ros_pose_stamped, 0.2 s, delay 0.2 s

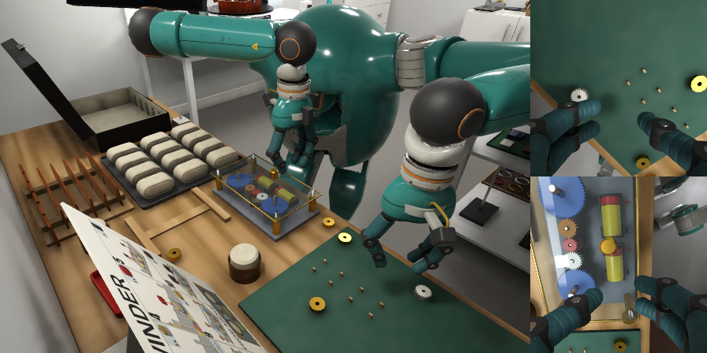R 396 50 913, 0 1 -100, -92 38 0, 28, tips 0 -23 146, 12 22 146, -12 22 146. L 555 292 902, -1 0 -100, 42 -91 0, 34, tips 0 26 146, 12 -24 147, -12 -25 147. Base. Camera 953 273 1291, -73 -37 -57, -45 89 -1
right_pose: {position: {x: 0.3961, y: 0.0504, z: 0.9129}, orientation: {x: -0.557, y: 0.831, z: 0.003, w: 0.003}}
right_gripper: {position: 0.0285}
right_thumb: {thumb_x: 0.0000, thumb_y: -0.0233, thumb_z: 0.1455}
right_index: {index_x: 0.0115, index_y: 0.0223, index_z: 0.1463}
right_middle: {middle_x: -0.0115, middle_y: 0.0222, middle_z: 0.1462}
left_pose: {position: {x: 0.5554, y: 0.2921, z: 0.9025}, orientation: {x: -0.977, y: -0.214, z: 0.003, w: 0.001}}
left_gripper: {position: 0.0336}
left_thumb: {thumb_x: 0.0000, thumb_y: 0.0261, thumb_z: 0.1457}
left_index: {index_x: 0.0115, index_y: -0.0244, index_z: 0.1467}
left_middle: {middle_x: -0.0115, middle_y: -0.0247, middle_z: 0.1467}
base: {forward: 0.0000, left: 0.0000, turn_left: 0.000}

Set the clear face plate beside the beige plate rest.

right_pose: {position: {x: 0.3855, y: 0.0093, z: 0.9101}, orientation: {x: -0.562, y: 0.827, z: 0.002, w: -0.003}}
right_gripper: {position: 0.0282}
right_thumb: {thumb_x: 0.0000, thumb_y: -0.0232, thumb_z: 0.1456}
right_index: {index_x: 0.0115, index_y: 0.0226, index_z: 0.1465}
right_middle: {middle_x: -0.0115, middle_y: 0.0223, middle_z: 0.1461}
left_pose: {position: {x: 0.5241, y: 0.3369, z: 0.8645}, orientation: {x: -0.886, y: -0.464, z: 0.005, w: 0.000}}
left_thumb: {thumb_x: 0.0000, thumb_y: 0.0267, thumb_z: 0.1457}
left_index: {index_x: 0.0115, index_y: -0.0246, index_z: 0.1466}
left_middle: {middle_x: -0.0115, middle_y: -0.0246, middle_z: 0.1468}
